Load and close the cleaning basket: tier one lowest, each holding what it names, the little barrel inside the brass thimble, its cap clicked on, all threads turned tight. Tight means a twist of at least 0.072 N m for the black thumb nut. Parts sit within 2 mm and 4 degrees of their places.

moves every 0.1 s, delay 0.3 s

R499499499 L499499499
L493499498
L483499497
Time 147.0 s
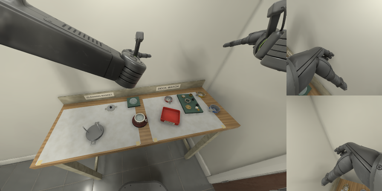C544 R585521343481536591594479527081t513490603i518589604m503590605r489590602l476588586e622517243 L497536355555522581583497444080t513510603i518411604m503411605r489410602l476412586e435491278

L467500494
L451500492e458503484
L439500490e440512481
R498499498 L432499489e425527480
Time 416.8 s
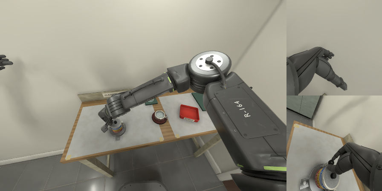C544 R457607315500600501413500550010t514523604i513555605m506537560r492534554l482534548e548534311 L373536337555522581583497444080t513510603i518411604m503410605r489410602l476412586e374564224

Rt496507500i505493500
Rt502509499i498492498
Rt507510499i494490498
Rt508506499i495493498
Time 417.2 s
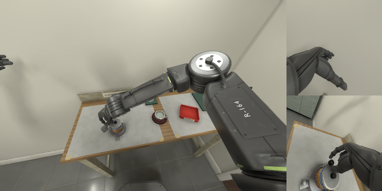C544 R457607315500600501413500550005t501526605i525551606m506537560r492534554l482534548e548534311 L373536337555522581583497444080t513510603i518411604m503410605r489410602l476412586e374564224

hold
Rt507505499i497495498
hold
Rt507506499i497495498
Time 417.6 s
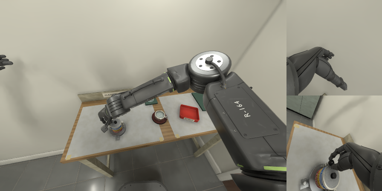C544 R457607315500600500413500550000t504531605i522547606m506537560r492534554l482534548e548534311 L373536337555522581583497444080t513510603i518411604m503410605r489410602l476412586e374564224

Ri497494497
Rt507506498i497494497
Ri497494497
hold
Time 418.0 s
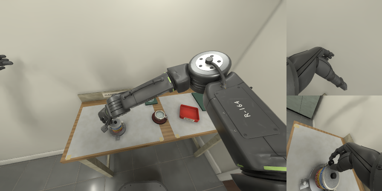C544 R457607315500600500413500550001t505529605i521548606m506537560r492534554l482534548e548534311 L373536337555522581583497444080t513510603i518411604m503410605r489410602l476412586e374564224

Rt500500499i499501500
Rt499498500i501503500
Rt497496500i502504500
Rt497497500
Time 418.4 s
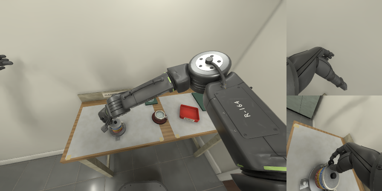C544 R457607315500600501413500550003t508528604i519550605m506537560r492534554l482534548e548534311 L373536337555522581583497444080t513510603i518411604m503410605r489410602l476412586e374564224

Rt496499500i503500500
Rt495502500i504498500
Rt495504500i505496500
Rt498505500i503496500
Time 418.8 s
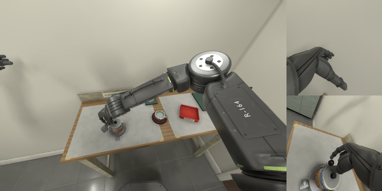C544 R457607315500600501413500550008t505525604i521554605m506537560r492534554l482534548e548534311 L373536337555522581583497444080t513510603i518411604m503410605r489410602l476412586e374564224

Rt503507500i499494499
Rt507509499i495492498
Rt508509499i494491498
Rt508505499i496494498
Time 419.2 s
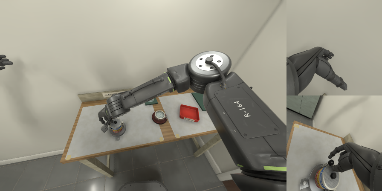C544 R457607315500600501413500550002t500528604i526550605m506537560r492534554l482534548e548534311 L373536337555522581583497444080t513510603i518411604m503410605r489410602l476412586e374564224

hold
Ri497495498
hold
hold
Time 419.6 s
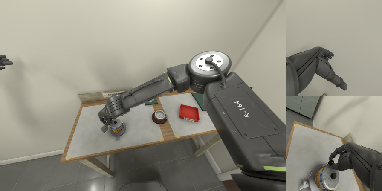C544 R457607315500600501413500550000t504531604i522547605m506537560r492534554l482534548e548534311 L373536337555522581583497444080t513510603i518411604m503410605r489410602l476412586e374564224

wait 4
Rt503506499i499494498
Rt499501500i501499499
Rt496498500i504502500
Rt498497500i503504500
Rt502495500i499505500
Rt507494500i493506500
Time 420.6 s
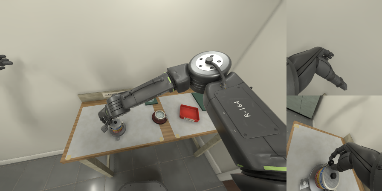C544 R457607315500600500413500550000t504530604i522548605m506537560r492534554l482534548e548534311 L373536337555522581583497444080t513510603i518411604m503410605r489410602l476412586e374564224

Rt510494500i490505500
Rt499500500i501500500
Rt501500500i499500500m500500501
Rt504499500i496501500m499500502r500500501l500500501
